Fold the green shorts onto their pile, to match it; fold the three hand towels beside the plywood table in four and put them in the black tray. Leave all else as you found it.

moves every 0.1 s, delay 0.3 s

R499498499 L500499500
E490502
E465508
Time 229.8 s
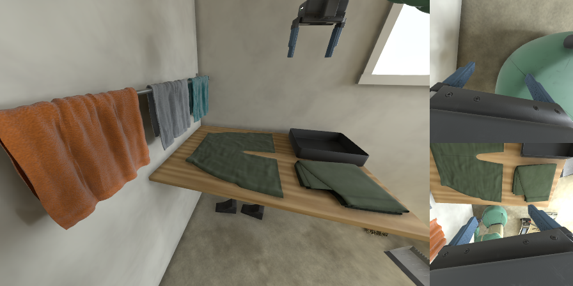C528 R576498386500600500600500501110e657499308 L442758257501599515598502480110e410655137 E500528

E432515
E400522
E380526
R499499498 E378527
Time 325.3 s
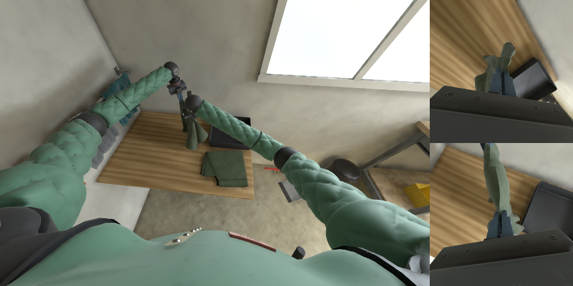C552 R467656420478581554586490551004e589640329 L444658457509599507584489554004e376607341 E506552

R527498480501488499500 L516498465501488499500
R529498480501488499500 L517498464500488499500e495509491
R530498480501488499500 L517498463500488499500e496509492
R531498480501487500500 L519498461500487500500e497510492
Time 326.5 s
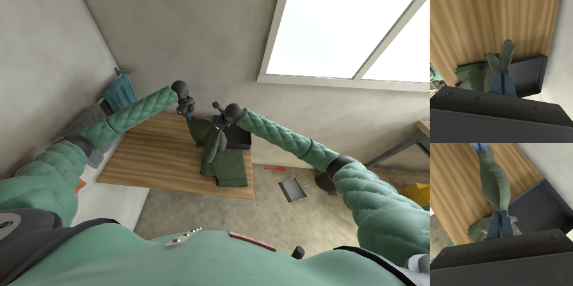C552 R501656397457581541549483585004e634633314 L464658414507598516543483588004e363619325 E506552

R528499471500492500500 L522499459500493500500e509511499
R528499470500492500500 L523499458500493500500e512513500
R528499469500492500500 L522499459500494500500
R526499468500493500500 L520499461500494500500
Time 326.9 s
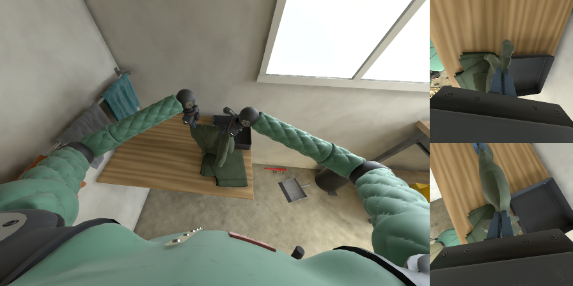C552 R514656387450580533533482593004e648628305 L473658397505598517530482594004e363624322 E506552

R524499468500493500500 L520500461499494500500
R522500468500493500500 L519500461499494500500
R520500468500493500500 L515500463500494500500e513513499
R516500469499493500500 L512501464500494500500e511511498
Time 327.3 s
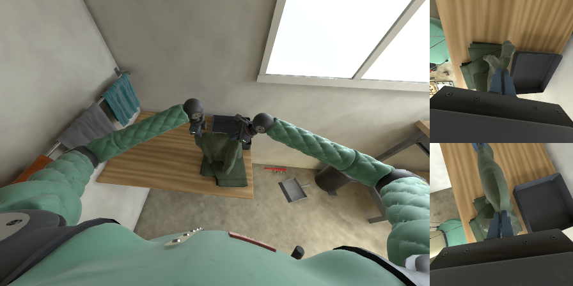C552 R527657373447580527522482596004e664621291 L483658378504598518519482596004e368632321 E506552

R513500470499494500500 L510500465500494500500
R510500471500494500500 L507500467500495500500
R507500472500494500500 L505501468500496500500
R505500474500495499500 L503501469499496500500
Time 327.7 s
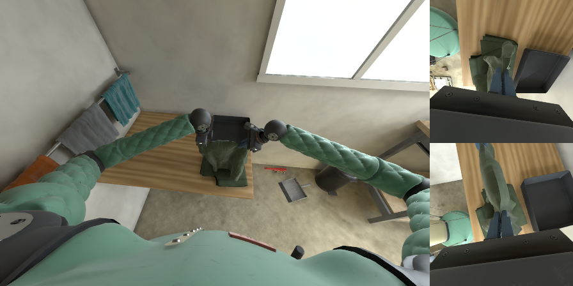C552 R535657361444580522512482598004e673616281 L489658363502598518511482598004e372637319 E506552

R502500475500495500500 L501501471499495500500e503508494
R501502477500495500500 L499503473500496500500
R499503478500496500500 L499503476500497500500
R498504480500496500500 L498504477500497500500
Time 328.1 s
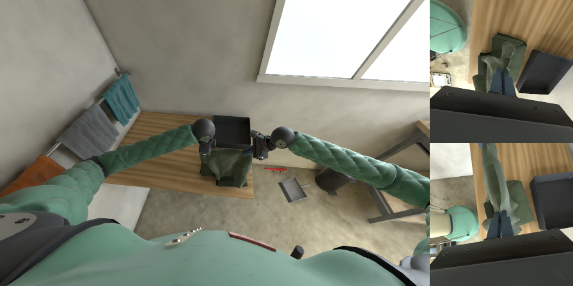C552 R538658351443580518506482598004e676613276 L492659352501598518505482598004e374641317 E506552

R499503483500497500500 L498503481500497500500
R499501489500498500500 L498501488
hold
L499499499
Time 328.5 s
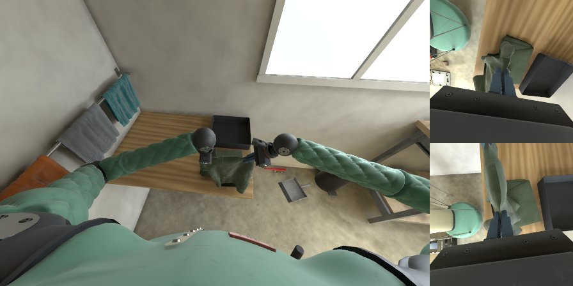C552 R538660342442580515500482598004e679612271 L492661342500598518500482598004e374645313 E506552

hold
hold
R499498498
R498498497 L498499499
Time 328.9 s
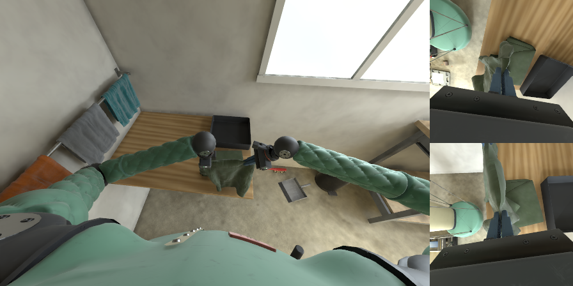C552 R538660340442580514499482598004e679612270 L492662339500598518498482598004e374646312 E506552

R497498497 L496499499
hold
hold
hold
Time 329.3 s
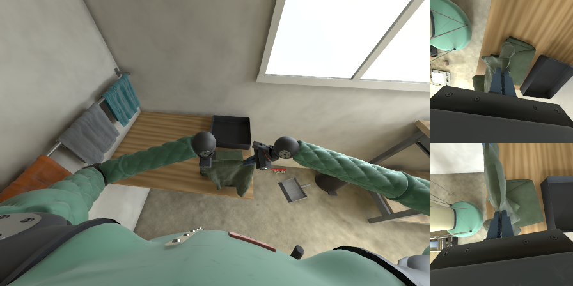C552 R538660340442580514499482598004e679612270 L492662339500598517498483598004e374646311 E506552

hold
hold
hold
hold
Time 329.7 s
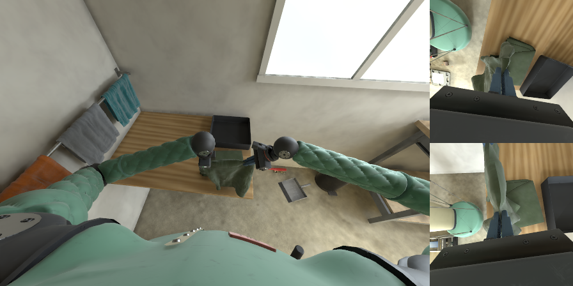C552 R538660339442580514499482598004e679612270 L491662339500598517498483598004e373646311 E506552

hold
hold
hold
hold
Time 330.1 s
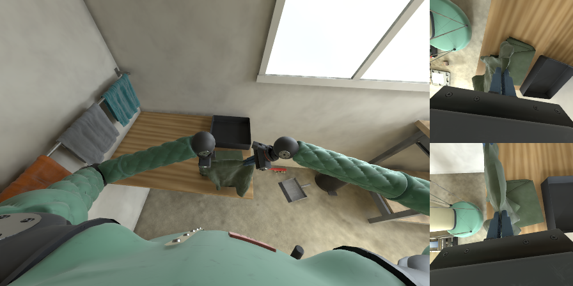C552 R538660339442580514499482598004e679612270 L491662339500598517498483598004e373646311 E506552

hold
hold
hold
hold
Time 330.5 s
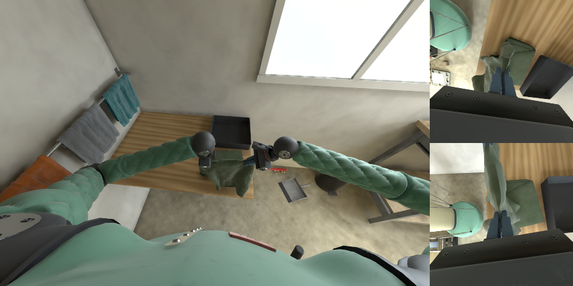C552 R538660339442580514499482598004e679612270 L491662339500598517498483598004e373646311 E506552

hold
hold
R498504499499500500500 L499504498499500500500
R498510499498500500500 L499510499
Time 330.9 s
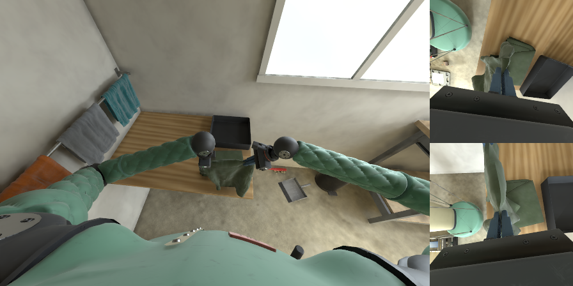C552 R538660339442580514499482598004e679612270 L491662339500598517498483598004e373646311 E506552

R499515499498499499500e496504506 L499516499498500500500
R499517500497499499500 L498518500497500500500
R499519501496500500500 L498520500496500500500
R499520501496500500500 L499520501496500500500e499502496
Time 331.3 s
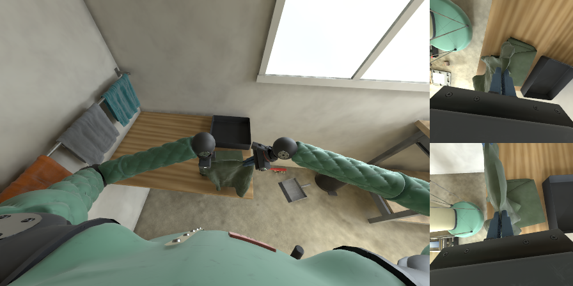C552 R538664339442580512499484599004e678613271 L491665339500599516499484599004e373647310 E506552

R499519502496499500500 L499519502495499500500e500502498
R499518503495499500500 L499518503495499500500e501502498
R499515504495500500500 L499516502495499500500e502503498
R499511503496500500500 L499511502497500500500
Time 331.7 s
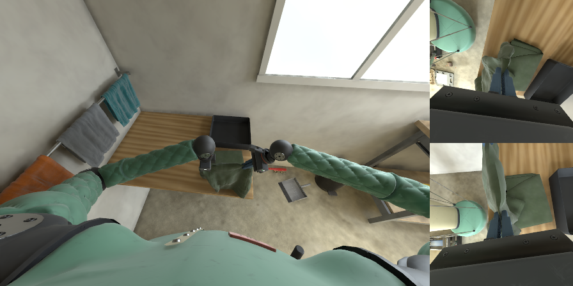C552 R538671340442581508498489599004e677615271 L491673340500599511499489599004e372648307 E506552

R499506501 L499506501498500499500
hold
hold
hold
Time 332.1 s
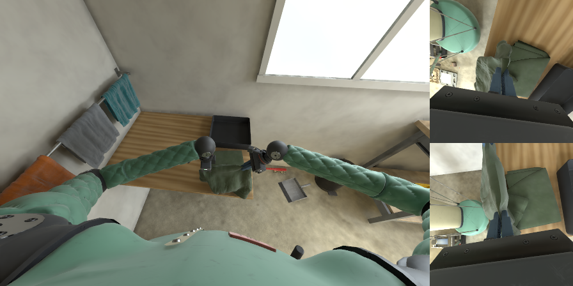C552 R538679342442581502498496600004e675618273 L491680341499600504498496600004e372649306 E506552

hold
hold
R499499501
hold
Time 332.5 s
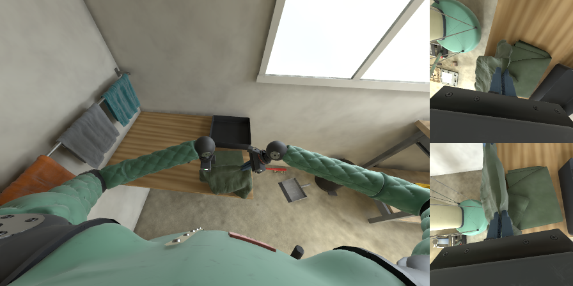C552 R538679342442581502498496600004e675618273 L491680341500600504497496600004e372649306 E506552

hold
hold
hold
hold
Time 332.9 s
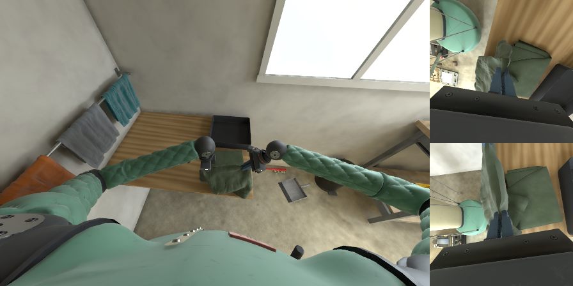C552 R538679342442581502498496600004e675618274 L491680341500600504497496600004e372649306 E506552

hold
R499492496 L499493497501501500500
R499486492500502500500 L499486495501502500500
R499483489501503499500 L499483493501503500500
R499483487501503500500 L499483492501503500500
R499483486501503500500 L499483491501503500500
R499484485502503500500 L499484491502504500500
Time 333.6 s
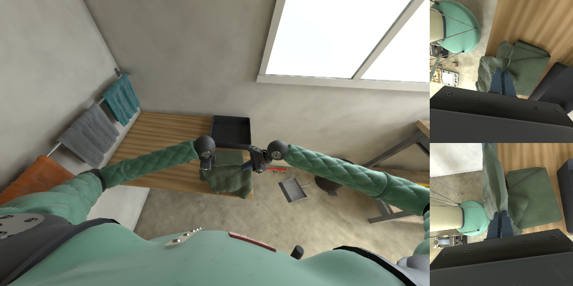C552 R538676340442582503500496600004e675617273 L491677340500600504499496600004e372649306 E506552

R498486484502503500500 L500486491502504500500
R499488483501504500500 L499489490501504500500e500495507
R499491482501505500500 L499492489501505500500
R498495480501505500500 L499496488500505500500
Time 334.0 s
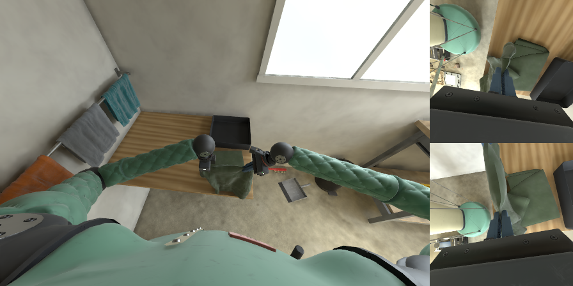C552 R538669334443582508505493600004e679614268 L491670336500600507505493600004e372648308 E506552

R498501475498505500500 L500502484498505500500
R499507472496505501500 L500508482496505501500
R498512474495505501500 L500513484495505501500
R498517479494505501500 L500516488495505501500
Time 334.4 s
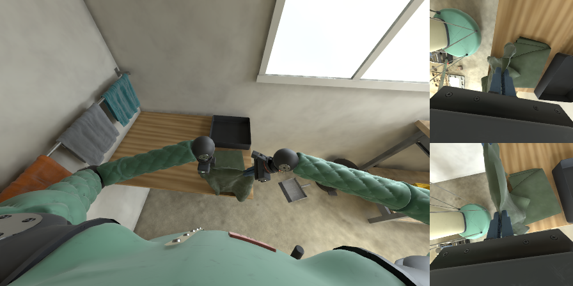C552 R538667326444582513512493599004e681614263 L492669331501600507512493599004e372647308 E506552

R499522489494503501500 L499518493495503501500
R499526498494501501500 L499521498495501501500
R499526503494500501500 L499523501495500501500e500502498
R499523505494499501500 L499522503495500500500
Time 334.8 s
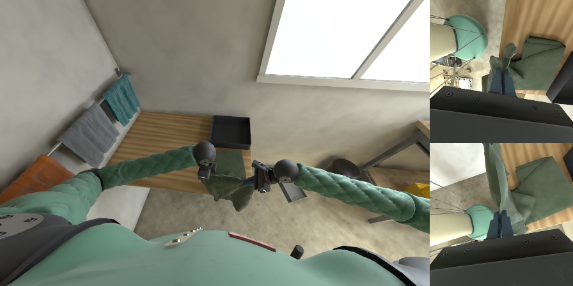C552 R538675318443582510519501598004e681616258 L492675327499600499519501598004e372649306 E506552

R499517511496498501500 L498518505496499500500
R499510517499496500500 L499513508497497500500
R499507523500495500500 L499509514499496500500
R500506528499495500500 L498508518499495500500
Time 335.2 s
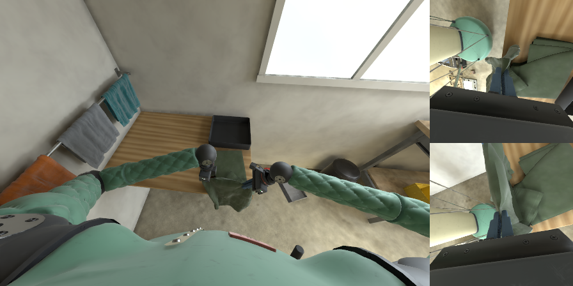C552 R538685321442581502517509598004e679620260 L492685328499600492518508598004e372650304 E506552

R500505530499496500500 L497507521499495500500
R499504527499496500500e490503524 L498506521499495500500
R499504524499496500500 L498505520500495500500
R499504522499496500500 L498505518500496500500
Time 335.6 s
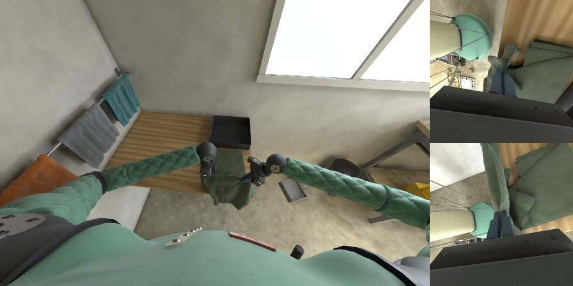C552 R538689332442581497510510599004e675622268 L492689335499599490512510599004e373651304 E506552

R499504520499496500500 L498505516499496500500e505498507
R499503520500497500500 L498504515499496500500
R499503519500497499500 L499503514499497500500
R499503518499497499500 L499504514499497500500
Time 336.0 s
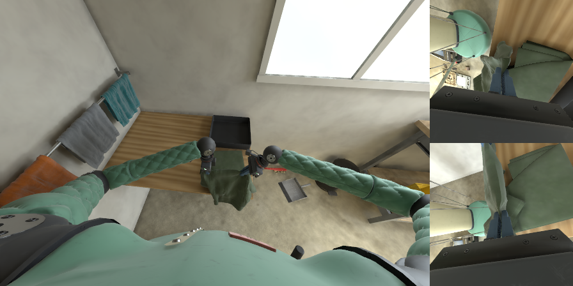C552 R538691342442581493504512599004e671623275 L491692344499599488505512599004e374650306 E506552

R498502516499497500500 L499503513500497500500
R499502515 L498503511500497500500
R499502513500498500500 L499502509500498500500
R499501510500498500500 L499501508500498500500
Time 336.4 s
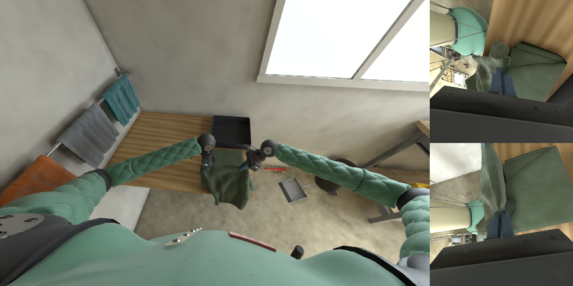C552 R538693350443581489500513599004e667625280 L491694350500599487500513599004e376651307 E506552

L499500505
R499498501
hold
hold
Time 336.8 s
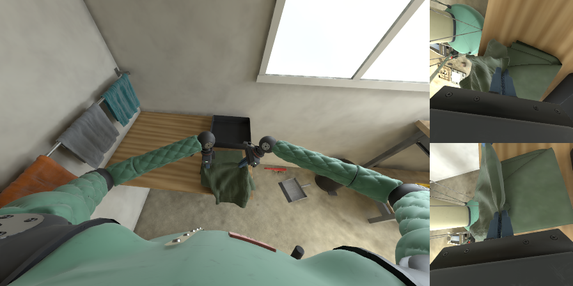C552 R538694355443581488498513599004e665626283 L491695353500599486498514599004e377651307 E506552

hold
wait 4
R499502503499499500500 L499502503499500500500
R499506507 L499505506
R498508510498500500500 L498508510498500500500
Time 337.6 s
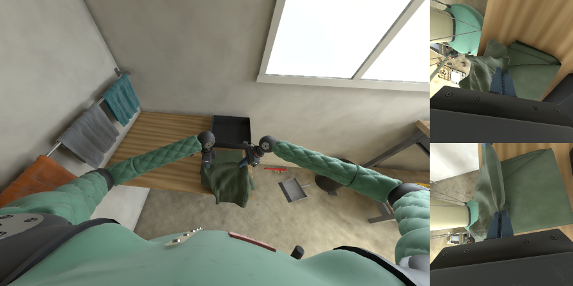C552 R537694355443581488498513599004e665626283 L491695353500599487498513599004e377651308 E506552

R498509512 L498510512
R499510514498500500500 L498511513498500500500
R499511514498500500500 L499511514
R498512516498500499500 L499512516498500500500e509499509
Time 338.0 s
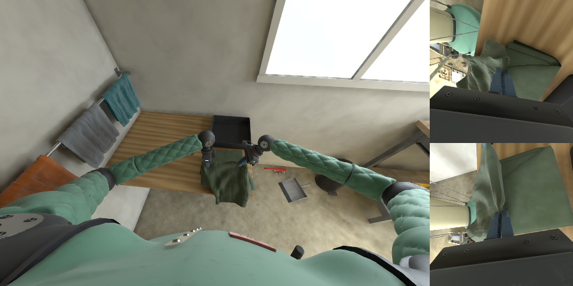C552 R537698359443581486497516599004e662628286 L491699358500599484498516599004e378651309 E506552

R498513517498500499500 L499513517498500500500e510498510
R498513519498500500500 L498513519498500499500e511499510
R499513519498500500500 L498513519498500499500
R499513520498500500500 L498513520498500500500
